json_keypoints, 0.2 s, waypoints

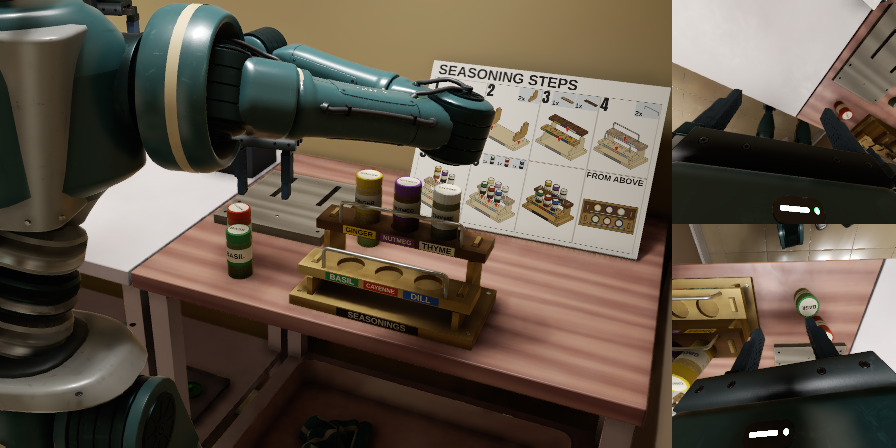R 303 -217 978, 0 0 -100, 5 100 0, 58. L 484 111 1119, 0 0 -100, 0 -100 0, 110. Base. Camera -719 -487 1446, 88 14 -45, 16 -99 2
{"right": {"points": [303.0, -217.5, 1098.2, 300.8, -256.0, 978.1, 304.8, -178.2, 978.4]}, "left": {"points": [483.9, 110.9, 1239.1, 484.0, 46.0, 1119.1, 483.9, 176.0, 1119.2]}, "base": [0.0, 0.0, 0.000]}

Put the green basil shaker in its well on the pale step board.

{"right": {"points": [306.5, -180.7, 1071.2, 301.6, -218.9, 951.1, 311.1, -141.6, 951.4]}, "left": {"points": [483.9, 111.1, 1239.1, 484.0, 46.1, 1119.1, 483.9, 176.1, 1119.1]}, "base": [-0.2, 0.0, 0.000]}
